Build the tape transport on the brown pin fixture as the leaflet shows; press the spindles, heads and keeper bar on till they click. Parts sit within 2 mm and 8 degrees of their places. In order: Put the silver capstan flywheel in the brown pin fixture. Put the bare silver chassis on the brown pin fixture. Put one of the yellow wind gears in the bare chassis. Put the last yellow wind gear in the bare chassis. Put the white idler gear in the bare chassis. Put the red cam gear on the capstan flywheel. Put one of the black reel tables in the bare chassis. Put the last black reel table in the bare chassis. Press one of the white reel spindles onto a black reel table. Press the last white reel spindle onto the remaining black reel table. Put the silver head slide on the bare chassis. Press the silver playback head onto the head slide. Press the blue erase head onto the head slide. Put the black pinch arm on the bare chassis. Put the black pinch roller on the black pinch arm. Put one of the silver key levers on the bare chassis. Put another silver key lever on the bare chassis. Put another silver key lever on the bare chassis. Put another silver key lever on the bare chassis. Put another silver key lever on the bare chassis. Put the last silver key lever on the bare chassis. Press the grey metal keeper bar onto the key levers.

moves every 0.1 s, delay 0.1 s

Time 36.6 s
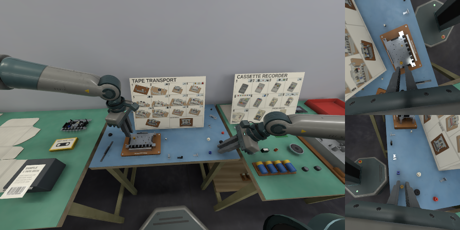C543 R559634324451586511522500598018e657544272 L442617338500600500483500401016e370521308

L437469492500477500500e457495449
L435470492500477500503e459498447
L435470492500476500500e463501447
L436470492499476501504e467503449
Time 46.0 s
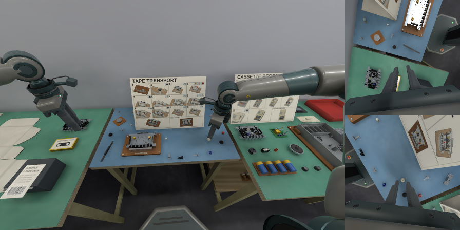C543 R551628341500600500552500585026e628534315 L393598334500600500545500411029e341524267

R501518499
R501512499
R500505499500500500500
R500501499
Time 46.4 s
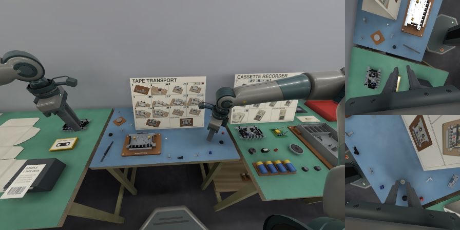C543 R551633341500600500552500585026e627537316 L393598334500600500545500411029e341524267

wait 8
R500499499
hold
hold
R499503500500500500497
R499506501500500500494
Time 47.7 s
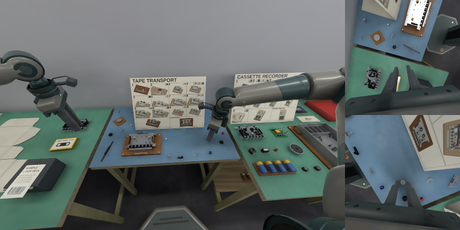C543 R550633341500600500552500585022e627537316 L393598334500600500545500411029e341524267

R499509501e494502505
R500508500
hold
hold
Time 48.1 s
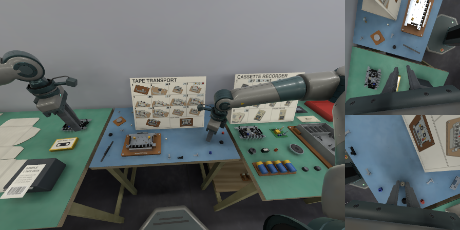C543 R550636341500600500552500585020e626538317 L393598334500600500545500411029e341524267

hold
R501500499500500500480
hold
hold
hold
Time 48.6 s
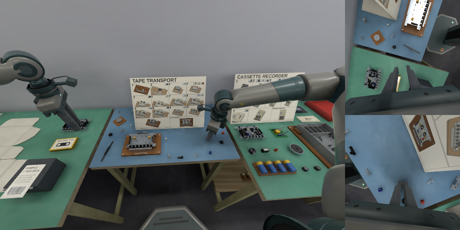C543 R550636341500600500552500585011e626538317 L393598334500600500545500411029e341524267

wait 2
R500488499
R499476499
R496464499
R490460499
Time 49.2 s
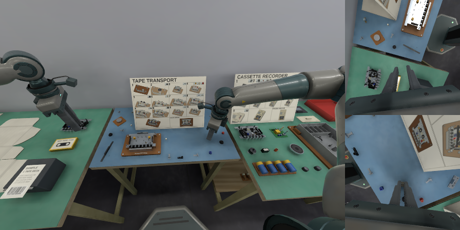C543 R550630341500600500552500585011e626535316 L393598334500600500545500411029e341524267

R472467499e478480513
R453478499e460482526
R438489498e442488536
R430494498e436492537
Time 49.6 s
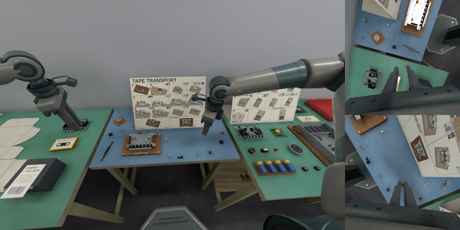C543 R539621341500600500552500585011e620529320 L393598334500600500545500411029e340524267

R428497497e433495534
R428498497e431498530
R429498497e431499525
R429498497
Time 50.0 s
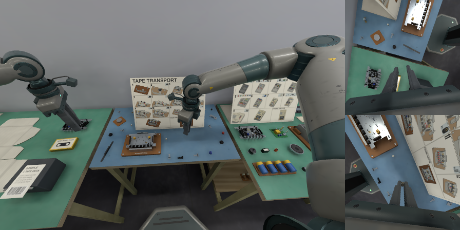C543 R511620341501600500552500585011e591526335 L393598333500600500545500411029e341524267

R428498497
R428498497
R429498498
R430498497e432505505
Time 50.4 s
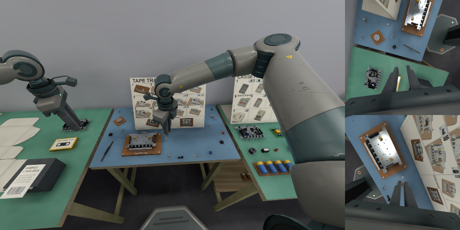C543 R489619341501600500552500585011e573527339 L393598333500600500545500411029e341524267

R431498497e433504501
R435498497
R448501498
R463504499
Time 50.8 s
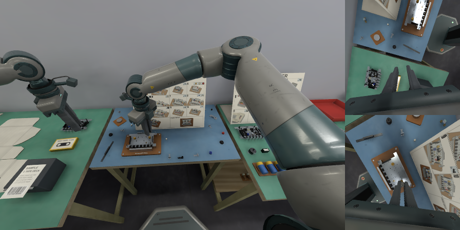C543 R463620340501600499552500585011e545529340 L394598333500600500545500411029e341524267

R480509499
R492512499
R499510499
hold
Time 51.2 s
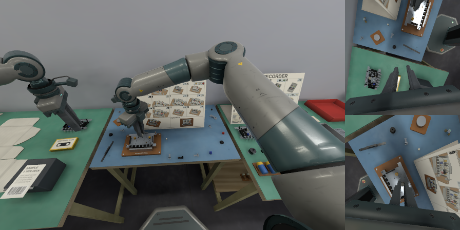C543 R458623340500600500552500585011e540531340 L394598333500600500545500411029e341524267

R501501499
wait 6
R501500499
R502502498
R502504498
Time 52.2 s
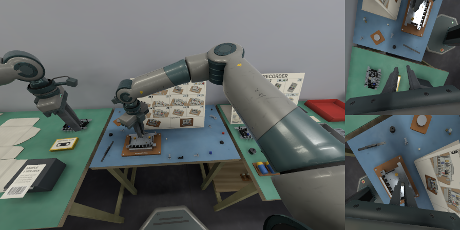C543 R458624340500600500552500585011e540533340 L394598333500600500545500411029e341524267

R501504499
R501504499
R501504499
R501504499
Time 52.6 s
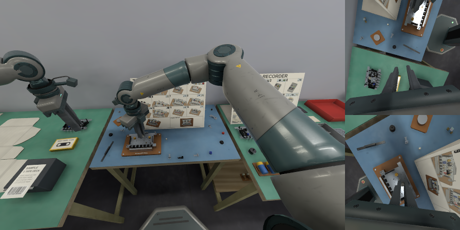C543 R458626340500600500552500585011e540533340 L394598333500600500545500411029e341524267

R501504499
R501504500
R501504499
hold
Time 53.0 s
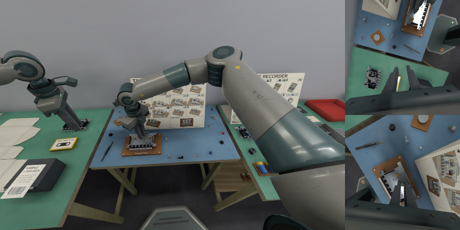C543 R458628340500600500552500585011e539535340 L394598333500600500545500411029e341524267

R501500499
hold
hold
R501500499500500500510
R501500499500500500504
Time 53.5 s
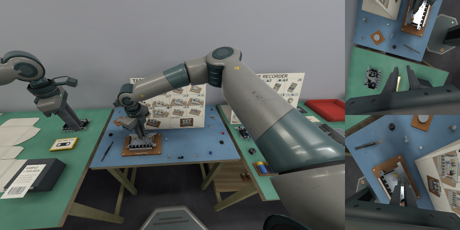C543 R458628340500600500552500585011e539535340 L394598333500600500545500411029e341524267

hold
hold
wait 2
R501487499
R505476500
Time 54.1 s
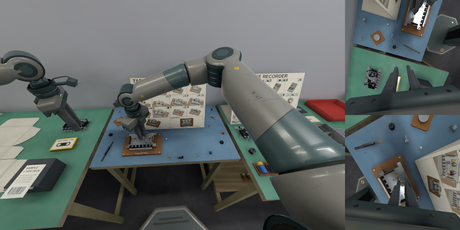C543 R458628340500600500552500585015e539535340 L394598333500600500545500411029e341524267

R521471502500496500500
R540475503500493500503
R559484505500489500500
R569492506500487500500e566491501
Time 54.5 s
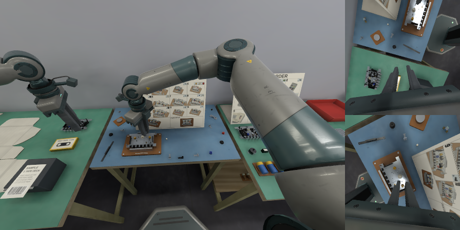C543 R469619341500600500546500589018e552529341 L394598333500600500545500411029e342524267

R574498507500486500500
R575499507500486500500
R576499507499486500500
R576499506499486499503
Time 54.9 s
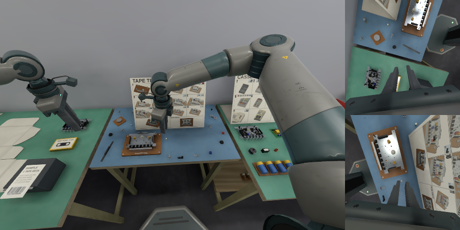C543 R491618343499600501532500595018e570527340 L394598333500600500545500411029e341524267

R576500507499486499500e570502482
R576500507500486499500
R576499507500486499500
R576499506500486499500
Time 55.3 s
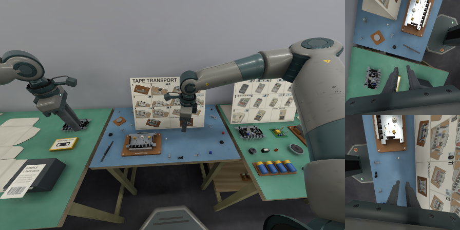C543 R521618346499600500513500599021e602528331 L393598333500600500545500411029e341524267

R575499507500486500500e563507466
R575500507500487500503e560508463
R575500507500486499500e558508460
R575500506500486499500e552509459
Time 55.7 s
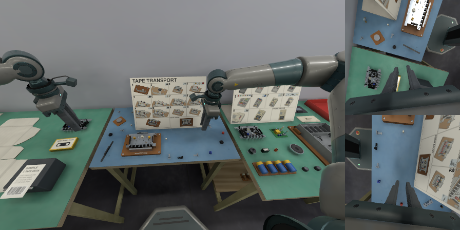C543 R543618348499600500499500600024e619530321 L393598334500600500545500411029e341524267

R571503506500487499500e546510460
R563507505500489499500
R546514504500492499500
R529520502500495499500
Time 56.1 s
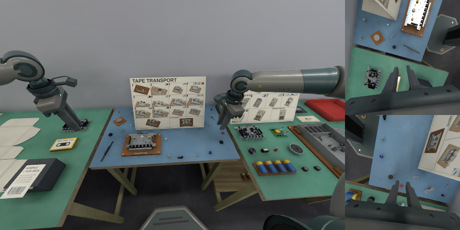C543 R569621351499600500482499598024e638535304 L393598334500600500545500411029e340524267

R513523501
R505523500
R501521499500499500500
R500519499
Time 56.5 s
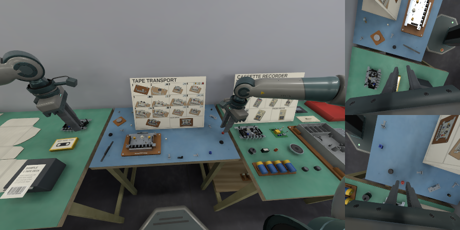C543 R572629351500600500480500598024e640540303 L393598334500600500545500411029e341524267

R500512499
hold
hold
hold
